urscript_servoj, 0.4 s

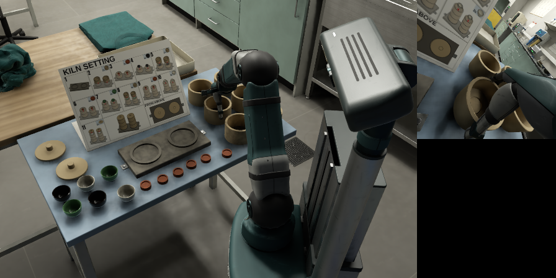R joints 75 29 102 12 0, 235 -579 55, 0 0 -100, 27 -96 0, 96, tips 15 -16 120, 21 109 122, 4 109 124. Torso joints 475. Base. Camera 156 680 1006, 7 -75 -66, -100 -9 0
servoj([1.3022, 0.5086, 1.7732, 0.2120, -0.0006])
rq_move(0)
set_thumb([0.015, -0.016, 0.120])
set_index([0.021, 0.109, 0.122])
set_middle([0.004, 0.109, 0.124])
set_torso([0.475])
set_base([0.000, 0.000, 0.0000])

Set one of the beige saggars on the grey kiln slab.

servoj([1.3022, 0.5084, 1.7757, 0.2090, -0.0005])
rq_move(8)
set_thumb([0.016, -0.004, 0.124])
set_index([0.021, 0.101, 0.125])
set_middle([0.004, 0.099, 0.125])
